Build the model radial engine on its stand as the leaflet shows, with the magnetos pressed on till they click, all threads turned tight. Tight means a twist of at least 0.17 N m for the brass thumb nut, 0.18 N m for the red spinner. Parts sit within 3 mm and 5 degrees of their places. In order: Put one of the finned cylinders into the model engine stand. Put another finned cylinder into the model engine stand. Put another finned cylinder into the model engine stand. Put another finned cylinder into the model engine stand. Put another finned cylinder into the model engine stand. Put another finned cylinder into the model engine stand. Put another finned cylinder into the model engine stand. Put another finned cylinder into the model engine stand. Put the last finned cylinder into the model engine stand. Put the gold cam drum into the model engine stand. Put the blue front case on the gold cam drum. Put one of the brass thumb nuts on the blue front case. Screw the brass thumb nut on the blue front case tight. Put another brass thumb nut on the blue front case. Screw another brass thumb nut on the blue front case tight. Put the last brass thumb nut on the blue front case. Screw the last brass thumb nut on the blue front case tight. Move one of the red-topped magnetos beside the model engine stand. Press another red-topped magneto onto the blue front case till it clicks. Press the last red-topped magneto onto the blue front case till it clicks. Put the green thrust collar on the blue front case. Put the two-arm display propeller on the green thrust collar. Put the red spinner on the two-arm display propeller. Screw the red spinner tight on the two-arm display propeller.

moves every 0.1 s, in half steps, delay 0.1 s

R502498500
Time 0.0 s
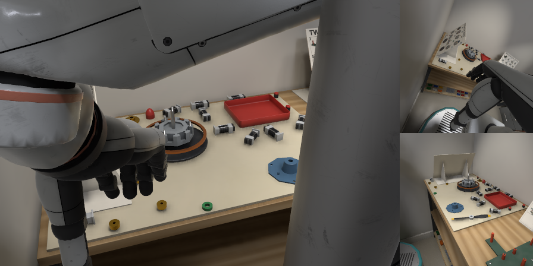C531 R473578328501600500502500600136t521485675i530648677m506649678r482650673l460647646e577494318

hold
Ri501500500m501500500r500485502l500497502
Ri503500500m502500500r501441491l502469509
Ri503500500m503500500r502416458l509424494
Rr503430424l510414454
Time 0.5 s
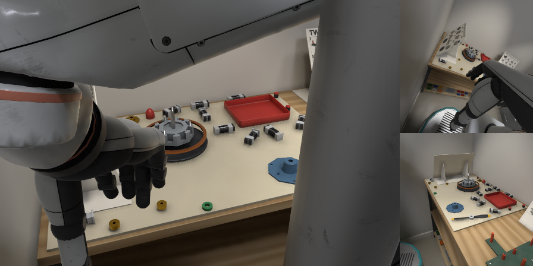C531 R473578328501600500502500600136t521485675i532648677m507649678r483607670l462626654e576494318

Rr502469435l506446436
Rr501494471l501486452
Ri501500500r501500497l500501478
R504500502i501498501r501500496l501502491
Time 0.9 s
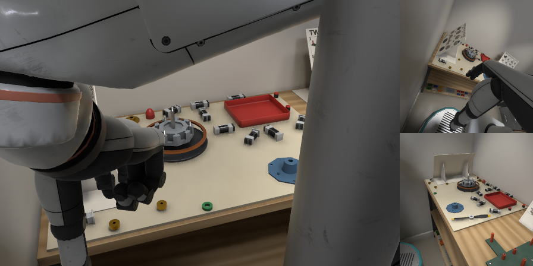C531 R473578328501600500502500600136t521484675i533648677m509649678r485556599l469555591e576494318

R509504514500504500500t500506501i500491501m500494500l501501495
R518510533500508502500t500511502i500486501m500488500
R530516553500514502500t500512501i500488500m500488500
R541520570500518502500t500513500i500490499m500488500
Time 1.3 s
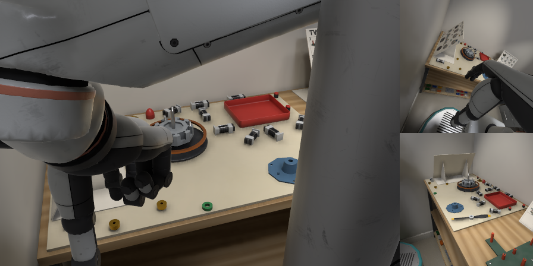C531 R476580333501600500506500600124t522493677i534636678m509640678r486557594l470556585e578495318

R546524584502522502500t500510500i500489500m500488500
R554528597502526500500t500511500i500488500m500488500
R557530603502528500500t500512500i500487500m500488500
R557530603504528502500t500511500i500488500m500488500
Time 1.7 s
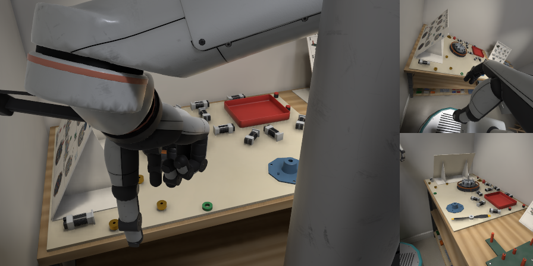C531 R486586352500600498523502597095t522507677i534622678m509625678r486557594l470556585e583496314

R559532605504528500500t500510500i500488500m500488500
R557532605506528500500t500510500i500488500m500488500
R557532607506528500500t500510500i500488500m500488500
R559532607506528500500t500510500i500489500m500488500
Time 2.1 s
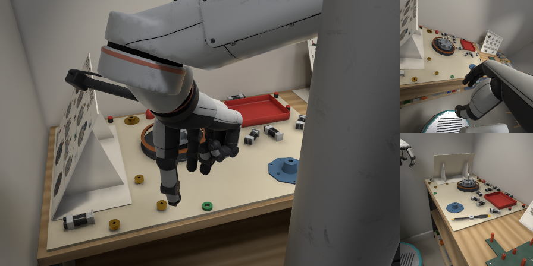C531 R498593375498600499543502590066t522520677i533606678m509610678r486557594l470556585e582496308

R559532605506528500500t500510500i500495500m500489500
R559534605506530498500t500510500i500496500m500495500
R555532603506528498500t500500499m500499500
R557532607506528500500t500508498i500494499m500495498r500501497l500500498
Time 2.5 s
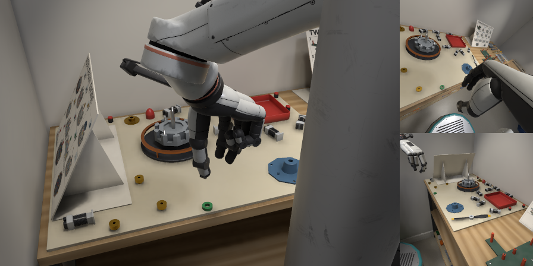C531 R510600398497600500561502579044t522532677i533598678m509598678r486557594l470556585e571494307

R557532605506528500500t500502500i500499500m500498500r500500499l501500500
R557532603506528498500i500501500l500500501
R555532603506528498500t500501500i500501500m500500501l500500501
R557532607506528498500t501511498i499495499m500494498r499501497l500500498
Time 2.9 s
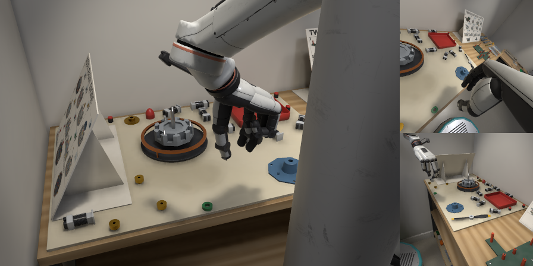C531 R522607420496600502576502565040t522535677i534596678m509596678r486557593l470556584e558493319

R557532607506528498500t500501500i500501500m500501500r499500501l501500500
R557532605506528498500r500500501
R557532603506528500500m500504501r500500502l500500501
R557532605506530500500
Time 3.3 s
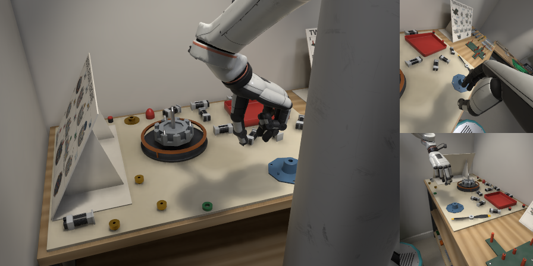C531 R534615443497600504588501548038t522537676i533596678m509596678r486557594l470556584e550497338

R557532605504528498500
R555532603504528498500
R557532605506528498500
R555532603506526498500
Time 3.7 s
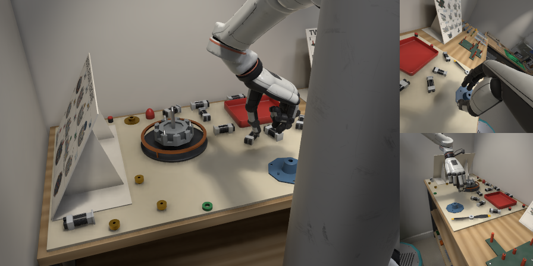C531 R546622467498600506596501527040t521536676i533597678m509597678r486557594l469556584e546507360

R553532599506526498500
R548528588504524500500
R543524576504522500500
R537520566504518498500
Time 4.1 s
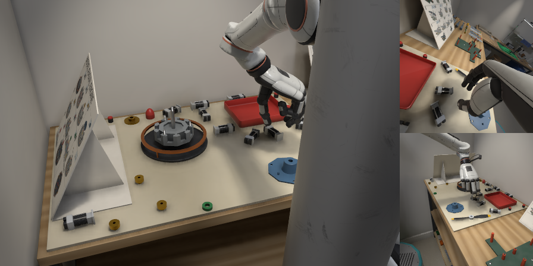C531 R557629488499600507600500508040t521536676i533597678m509597678r486557594l469556584e546523380

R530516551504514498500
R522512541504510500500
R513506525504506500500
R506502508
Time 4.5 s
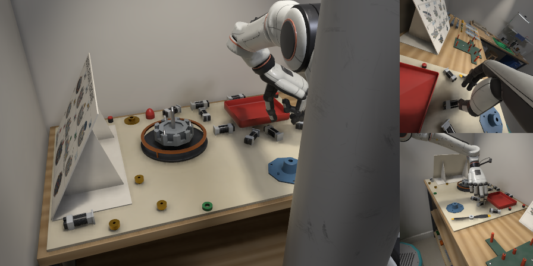C531 R563633499500600508600500498040t521536676i533597678m509597678r486557594l469556584e548538391

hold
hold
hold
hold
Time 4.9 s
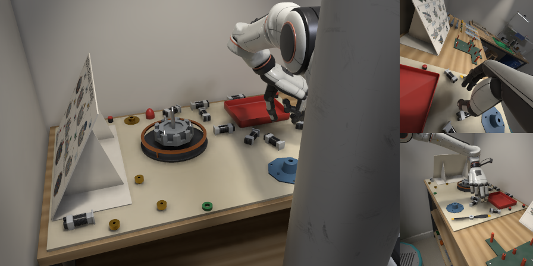C531 R563633499501600509600500497040t521536676i533597678m509597678r486557594l469556584e548539391

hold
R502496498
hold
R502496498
